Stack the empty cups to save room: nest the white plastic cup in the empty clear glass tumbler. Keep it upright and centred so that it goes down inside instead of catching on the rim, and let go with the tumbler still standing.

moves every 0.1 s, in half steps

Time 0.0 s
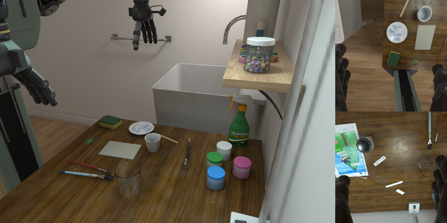C527 R422554358500600500531500595126t500425645i523574647m500574647r477574647e350455357 L476543491500600500468500405126t500576645i523426647m500426647r477426647e431454550

R498498501 L498498501
Li500498499r500498499
Li500490495r500490495
R497498504 L497500504i500486493r500486493
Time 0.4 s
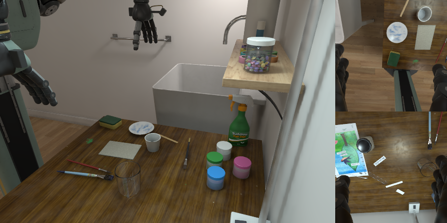C527 R422554358500600500531500595126t500425645i523574647m500574647r477574647e350455357 L476543490500600500468500405126t500576645i523421644m500426647r477421644e431454550

Li500480489r500480489
Li500485491r500485491
Li500487491r500487491
Li500491493r500491493
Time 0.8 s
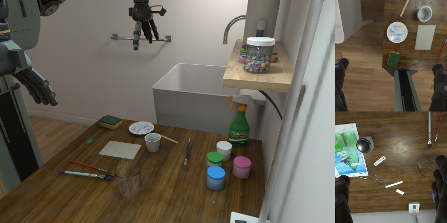C527 R422554358500600500531500595126t500425645i523574647m500574647r477574647e350455357 L476543491500600500468500405126t500576645i523403634m500426647r477403634e431454550

hold
hold
L499510494496502497500t500496500m500504500
L499526482494506494500t500493500m500507500
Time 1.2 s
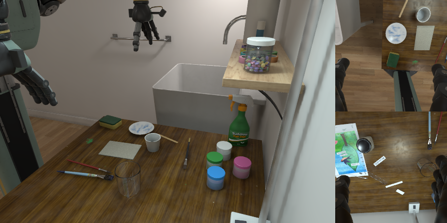C527 R422554358500600500531500595126t500425645i523574647m500574647r477574647e350455357 L476545489501600498467499406126t500573645i523398630m500429647r477398630e431454550

L503548469491510491500t500490500m500510500
L506568453490514490500t500490500m500510500
L509582445489514488500t500492502i500501500m500514503r500501500
L508588441487516484500t500503500i500499499m500499500r500499499
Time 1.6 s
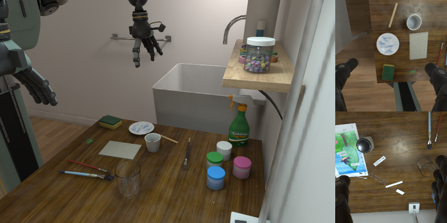C527 R422554358500600500531500595126t500425645i523574647m500574647r477574647e350455357 L478558480507599492459495409106t500564646i523399631m500440648r477399631e436462548

L508588443486518483500t500502499m500500499
L506588444485518481500t500499498m500498498
L507590446485518481500t500496499
L507592446485518481500t500486501i500499499m500519501r500499499
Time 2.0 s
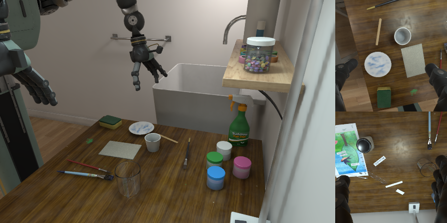C527 R422554358500600500531500595126t500425645i523574647m500574647r477574647e350455357 L480580466519596479445493417104t500563645i523399631m500441647r477399631e441474544

L506594449485518481500t500498500i500497497m500499500r500497497
L507598451486518478500e521586480
L507594455488516477500m500491499e518600490
L505594459488516479500e512602489
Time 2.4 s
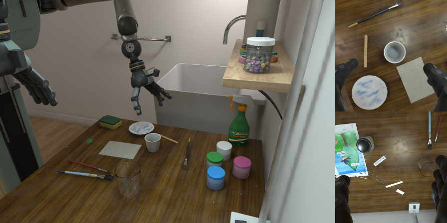C527 R422554358500600500531500595126t500425645i523574647m500574647r477574647e350455357 L482601454529590468434494425103t500561645i523400631m500441647r477400631e446491540

L504586466489514481500
L502574474489514481500
L502554483490512482500
L502538492492510486500
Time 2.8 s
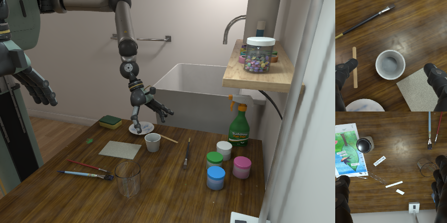C527 R422554358500600500531500595126t500425645i523574647m500574647r477574647e350455357 L483616449536584459427499432103t500561645i523400631m500440647r477400631e446505537

L501520497496506489500
hold
hold
hold
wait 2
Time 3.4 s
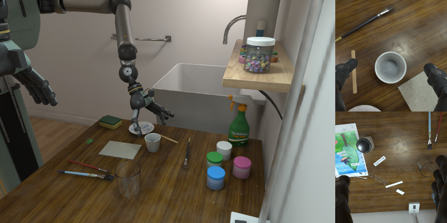C527 R422554358500600500531500595126t500425645i523574647m500574647r477574647e350455357 L483617448539582457425501433103t500561645i523400631m500440647r477400631e446508537

L498498505
hold
hold
L498500501t500499500i500498498r500498498
L498516501t500494500m500503500
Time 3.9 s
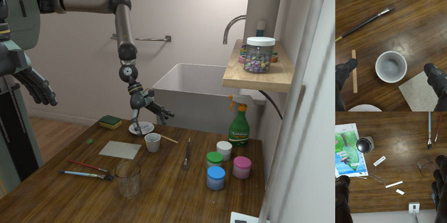C527 R422554358500600500531500595126t500425645i523574647m500574647r477574647e350455357 L483617449539582457425501433103t500561645i523400631m500440647r477400631e446508537

L498534501498500501500t500491500m500507500
L498544501t500489500m500510500
L500540500i500497497m500511500r500497497
L498530501t500494500m500511500
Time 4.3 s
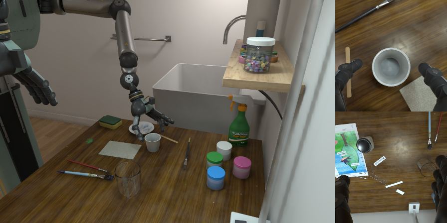C527 R422554358500600500531500595126t500425645i523574647m500574647r477574647e350455357 L483626448538582457425500433084t500551645i523401632m500450647r477401632e445514535

L498520501t500495500m500511500
Lt500494500m500511500
Lt500493500m500505500
L499498503t500492500m500505500
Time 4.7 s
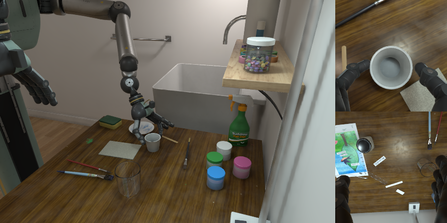C527 R422554358500600500531500595126t500425645i523574647m500574647r477574647e350455357 L483629448538582457425500433066t500546645i523401632m500462647r477401632e445516534

Lt500492500m500504500
Lt500501500m500501500
Lt500498499i500497498m500507499r500497498
L496496502t500494499i500501500m500512498r500501500
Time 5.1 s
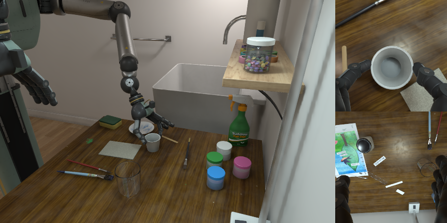C527 R422554358500600500531500595126t500425645i523574647m500574647r477574647e350455357 L483629448538582457425500433060t500542645i523401632m500464647r477401632e445516534

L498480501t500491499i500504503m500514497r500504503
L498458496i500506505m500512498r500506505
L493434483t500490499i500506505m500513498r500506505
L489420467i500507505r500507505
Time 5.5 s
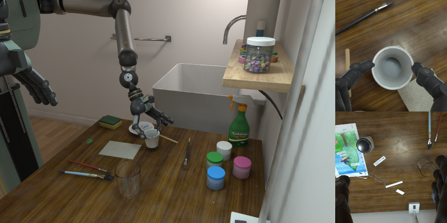C527 R422554358500600500531500595126t500425645i523574647m500574647r477574647e350455357 L482621446538582457425500433056t500541645i523405636m500467646r477405636e446511535

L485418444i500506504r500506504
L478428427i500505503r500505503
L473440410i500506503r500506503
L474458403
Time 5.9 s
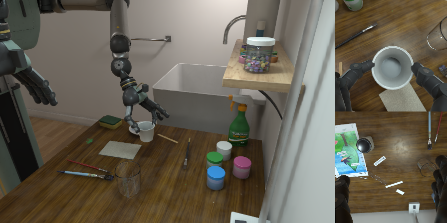C527 R422554358500600500531500595126t500425645i523574647m500574647r477574647e350455357 L478606431538582457425499433056t500541645i523413641m500467646r477413641e446503526

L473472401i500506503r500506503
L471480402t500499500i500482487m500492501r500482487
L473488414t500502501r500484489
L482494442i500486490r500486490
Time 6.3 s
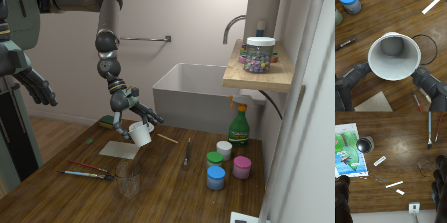C527 R422554358500600500531500595126t500425645i523574647m500574647r477574647e350455357 L473601410538582457425500433046t500534644i523403634m500470646r477404634e441504507

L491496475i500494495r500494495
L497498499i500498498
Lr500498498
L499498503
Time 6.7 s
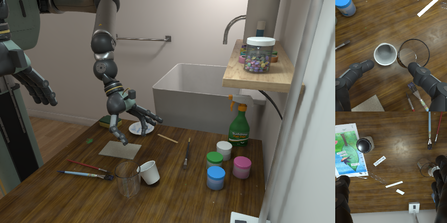C527 R422554358500600500531500595126t500425645i523574647m500574647r477574647e350455357 L472601406538582457425500433052t500536645i523398629m500466646r477398630e440505504

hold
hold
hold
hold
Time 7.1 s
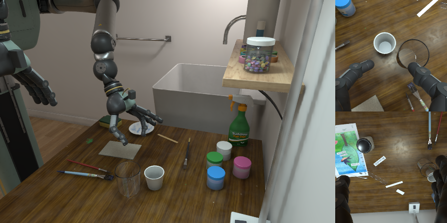C527 R422554358500600500531500595126t500425645i523574647m500574647r477574647e350455357 L472601406538582457425500433052t500536645i523397629m500466646r477398629e440505504

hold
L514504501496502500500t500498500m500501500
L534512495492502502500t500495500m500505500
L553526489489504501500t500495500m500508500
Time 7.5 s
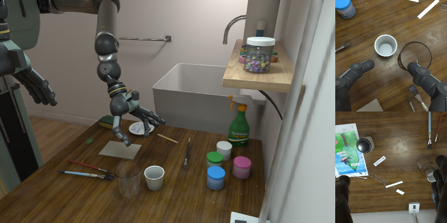C527 R422554358500600500531500595126t500425645i523574647m500574647r477574647e350455357 L475603405537581455425497434049t500534645i523397629m500467646r477398629e440507504

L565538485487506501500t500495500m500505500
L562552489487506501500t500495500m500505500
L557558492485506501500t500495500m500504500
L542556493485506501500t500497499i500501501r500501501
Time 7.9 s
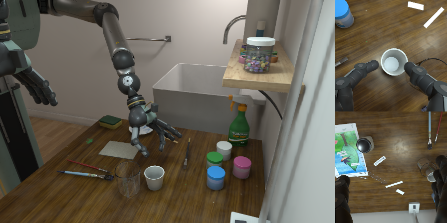C527 R422554358500600500531500595126t500425645i523574647m500574647r477574647e350455357 L487612402534577447422492437038t500529645i523397629m500473646r477398629e437519502

L526550497485504501500t500494498i500504503m500509498r500504503
L513536499487504501500t500499500i500499500m500500501r500499500
L505524502488504500500t500497499i500500501m500504499r500500501
Lt500500501i500498499m500497501r500498499
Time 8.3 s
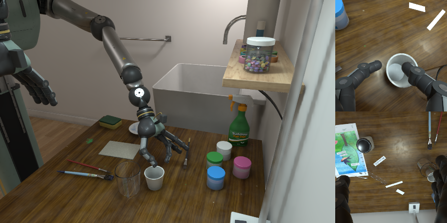C527 R422554358500600500531500595126t500425645i523574647m500574647r477574647e350455357 L493622401531571437420484442030t500526644i523397629m500478646r477398629e433529500

L498502505
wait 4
L497496504
hold
hold
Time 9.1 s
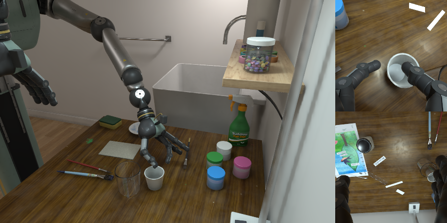C527 R422554358500600500531500595126t500425645i523574647m500574647r477574647e350455357 L493622401531571437420484442032t500526645i523398629m500476647r477398629e433530500

hold
L497508504501500502500t500496500m500504500
L497520504504498503500t500495500m500505500
L497528504504498503500t500495500m500505500
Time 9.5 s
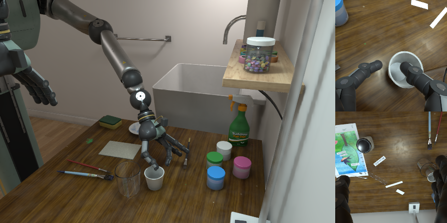C527 R422554358500600500531500595126t500425645i523574647m500574647r477574647e350455357 L493625401531572438421484442027t500523645i523398629m500479647r477398629e431532498

L496526502504498503500t500495500m500505500
L497518504504498503500t500495500m500505500
L497510504504498503500t500495500m500505500
Lt500495500m500505500
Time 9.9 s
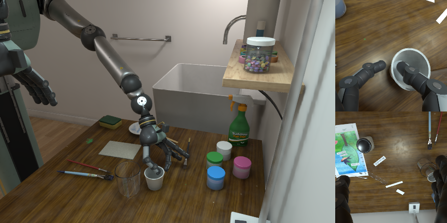C527 R422554358500600500531500595126t500425645i523574647m500574647r477574647e350455357 L494630401530575440422484440015t500518645i523398629m500485647r477398629e424537492

Lt500495500m500505500
Lt500495500m500505500
L496496505t500495500m500505500
Lt500495500m500505500
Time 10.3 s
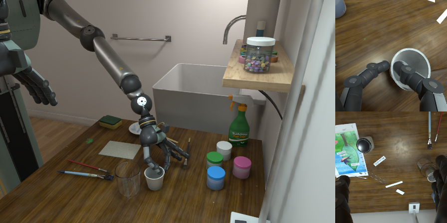C527 R422554358500600500531500595126t500425645i523574647m500574647r477574647e350455357 L494630401530575441422484440004t500512645i523398629m500490647r477398629e424537491

Lt500495500m500505500
Lt500499499m500502499
Lt500496498i500501501m500508496r500501501
L495496507t500492496i500504503m500513493r500504503
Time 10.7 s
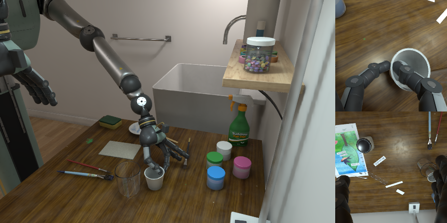C527 R422554358500600500531500595126t500425645i523574647m500574647r477574647e350455357 L493630401530575441422484440000t500510645i523398630m500493646r477398630e423537491

L493494508t500490495i500507506m500516492r500507506
Li500506505r500506505
Lt500490496i500506505r500506505
Li500506505r500506505
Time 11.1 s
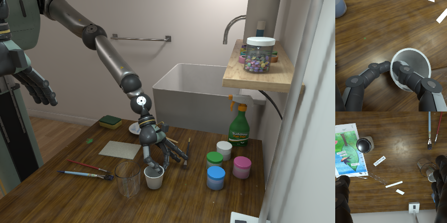C527 R422554358500600500531500595126t500425645i523574647m500574647r477574647e350455357 L493630401530575441422484440000t500509644i523405636m500493646r477405636e425536493

Li500506504r500506504
L495488503
L496470505i500504502r500504502
L498448505i500505503r500505503
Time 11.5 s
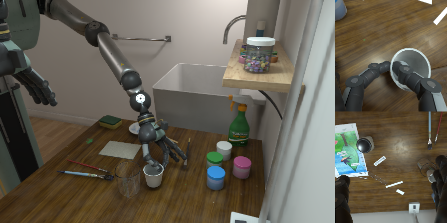C527 R422554358500600500531500595126t500425645i523574647m500574647r477574647e350455357 L493626401530575441422484440000t500509645i523412640m500493646r477412640e428534495

L497426506i500506503r500506503
L492412502i500506503r500506503
L487408501500500500500
L468418492i500505502r500505502
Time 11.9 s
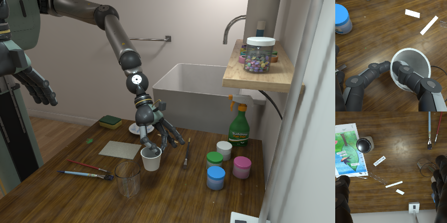C527 R422554358500600500531500595126t500425645i523574647m500574647r477574647e350455357 L491608401531574441422484439000t500509645i523418643m500493646r477418643e437519503

L445442482
L430472477500500500500
L428492478
L443504483
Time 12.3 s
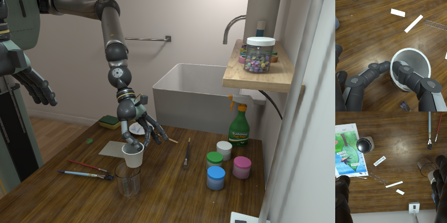C527 R422554358500600500531500595126t500425645i523574647m500574647r477574647e350455357 L477603396531574441422484439000t500509645i523421644m500493646r477421644e439512504

L459504488
L477502495
L488500500
hold
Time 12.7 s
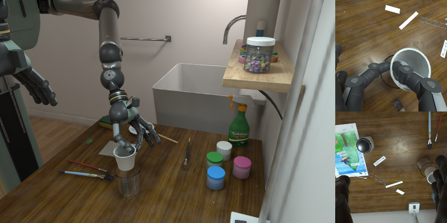C527 R422554358500600500531500595126t500425645i523574647m500574647r477574647e350455357 L473604394531575441422484439000t500509645i523421644m500493646r477421645e439513503

hold
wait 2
L501500502
L503500501
hold
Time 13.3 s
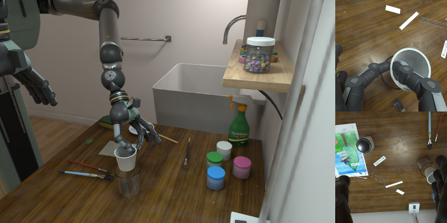C527 R422554358500600500531500595126t500425645i523574647m500574647r477574647e350455357 L474604394531575441422484439000t500509645i523421644m500493646r477421645e438513503

hold
L497512504
L497526504
L497534504
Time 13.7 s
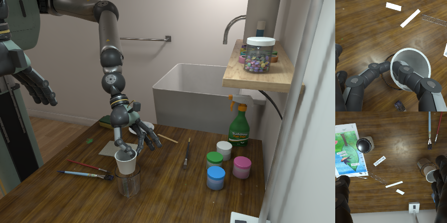C527 R422554358500600500531500595126t500425645i523574647m500574647r477574647e350455357 L474608394531575441422484439000t500509645i523421644m500493646r477421645e438515502

L499532503
L497530504
L499520503
L497514504
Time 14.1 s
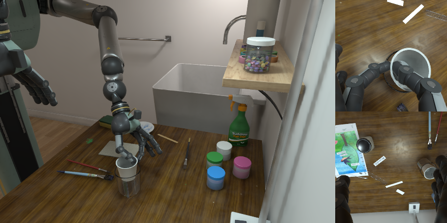C527 R422554358500600500531500595126t500425645i523574647m500574647r477574647e350455357 L474614394531575441422484440000t500509645i523421644m500493646r477421645e436520501

L499510503
L499504503
hold
hold
Lt500495498m500508497
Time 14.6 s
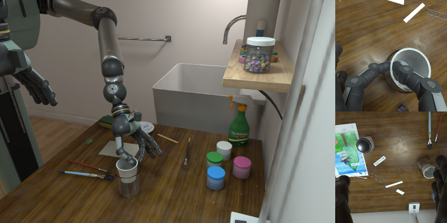C527 R422554358500600500531500595126t500425645i523574647m500574647r477574647e350455357 L474616394531575441422484440000t500509645i523421644m500493646r477421645e436521500

Lt500499500m500501500
Lt500501500m500499500
hold
Lt500501499m500500499
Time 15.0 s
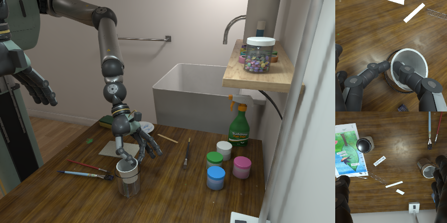C527 R422554358500600500531500595126t500425645i523574647m500574647r477574647e350455357 L474616394531575441422484439002t500511645i523421644m500491647r477421645e436521500

L497494504t500501499m500499499
L496476505t500505500i500498499m500495500r500498499
L496456509t500510500i500488494m500490500r500488494
L491434521t500512500i500486492m500488500r500486492
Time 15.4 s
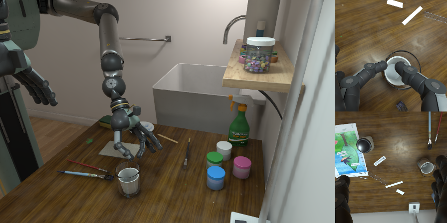C527 R422554358500600500531500595126t500425645i523574647m500574647r477574647e350455357 L473610395531575441422484439014t500517645i523415641m500485646r477415641e437517502

L483420535t500512500i500486492m500488500r500486492
L475418550t500512500i500487491m500489500r500487491
L470428558t500512500i500490492m500489500r500490492
L471442555t500512500m500489500
